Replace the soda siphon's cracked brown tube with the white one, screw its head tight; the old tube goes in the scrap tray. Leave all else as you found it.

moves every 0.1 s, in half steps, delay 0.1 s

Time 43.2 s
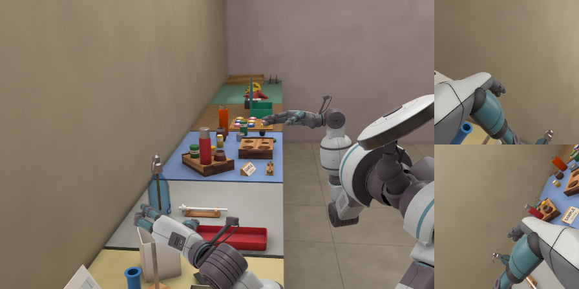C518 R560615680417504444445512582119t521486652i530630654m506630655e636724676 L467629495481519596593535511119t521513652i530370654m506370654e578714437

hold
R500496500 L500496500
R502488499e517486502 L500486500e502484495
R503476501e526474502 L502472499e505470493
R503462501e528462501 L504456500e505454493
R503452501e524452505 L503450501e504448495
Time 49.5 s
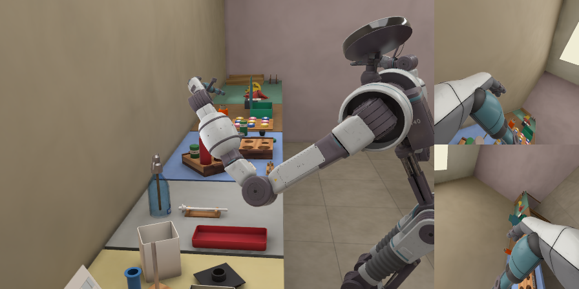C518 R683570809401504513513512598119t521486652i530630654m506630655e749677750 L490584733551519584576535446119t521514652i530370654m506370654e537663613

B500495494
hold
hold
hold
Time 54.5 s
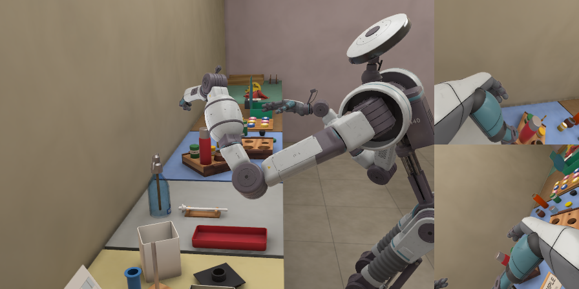C518 R561627769409511460460503591119t521486652i530630654m506630655e698703740 L474604717512569571599499484075t522490653i530395655m506394654e525645595

R434526389502484498500 L485518481480484497500
R443522392502484498500 L483518481480484497500
R447520398502484496500 L483518483480486497500
R436526413502484496500 L483518483480486499500
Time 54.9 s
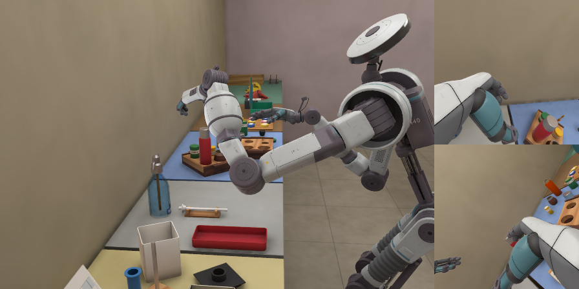C518 R548632747414513450450502587119t521486652i530630654m506630655e688706732 L470608712507578562600494496075t522490653i530395655m506394654e523641596

R419534430502484498500e448502492 L485518483480484499500
R404544443502484498500 L483520483480484497500
R397546451502484498500 L481518485480484497500
R393546452502484498500 L481518485480484497500
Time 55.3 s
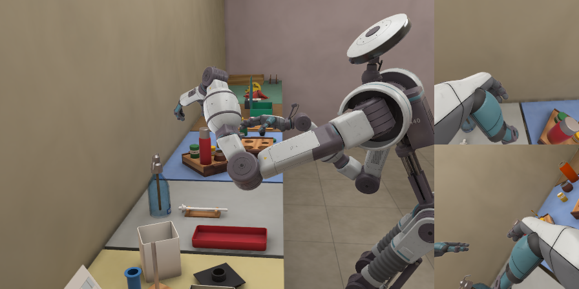C518 R532639732420515442441501581119t521486652i530630654m506630655e676706731 L467612708502586552599493507075t522490653i530395655m506394654e522636598

R391546450502484498500 L483520483480484497500
R391546450502484498500e429484509 L483518483480484497500
R391546448502486498500e433472539 L483520483478484496500
R393546450504486498500e433468543 L483518483480484497500
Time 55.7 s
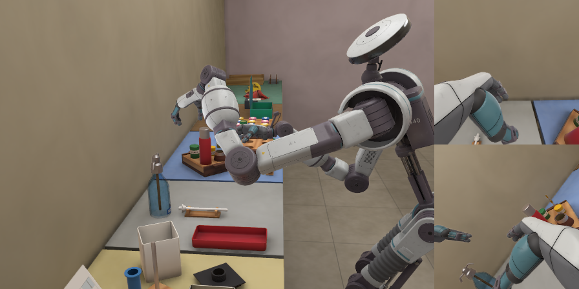C518 R510649721428517433432501573119t521486652i530630654m506630655e662703734 L463616704500592540598492520075t522490653i530395655m506394654e520632601

R393548450504486498500e426470527 L483520483480486497500
R393546448502486498500e422462533 L481520483480486497500
R392546444502486498500e419454536 L481520483480484497500
R394546446502486498500e414452524 L481520483480484497500
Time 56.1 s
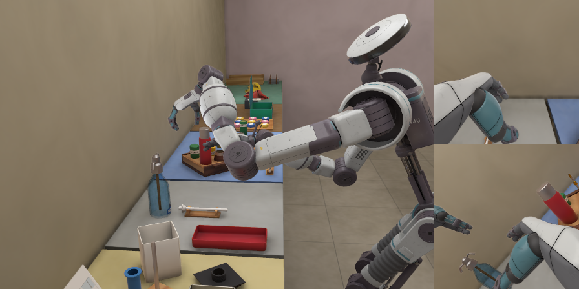C518 R489658710435519426425500566119t521486652i530630654m506630655e647695741 L460620700499596527595493531075t522490653i530395655m506394654e519629604

R394546444502486498500e410456504 L483520485480484497500e493474514
R396546442502488498500e406454495 L483518485480486499500e490462505
R396546441502488498500 L483520485482486499500e484442493
R396544439502488498500 L485516485484488497500e485436487
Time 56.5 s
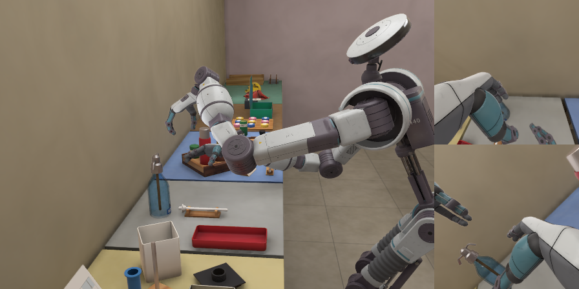C518 R469668698443521421419499558119t521486652i530630654m506630655e628685742 L456625697498599513591496542075t522490653i530395655m506394654e517621605

R396542441502488496500 L487514487486488497500e487438489
R407540447502490496500 L491510489490492497500e492458495
R421534454502490498500 L492506493492494499500e494468498
R432530463502492498500 L494504496494496500500e496476498
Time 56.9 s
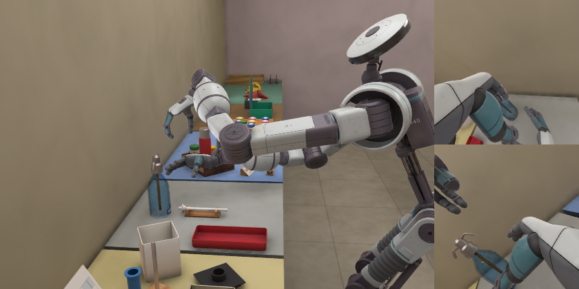C518 R450677686451523416414500551119t521486652i530630654m506630655e609670741 L454627694500600504587498549075t522490653i530395655m506394654e515612603

R440524470502494498500 L496506496496496500500e496480500
R450520476500496498500 L494502496496496500500e498482498
R465516483500498500500e465484451 L496504496e498486500
R479512490e478486472 L498502498498498500500e500490500
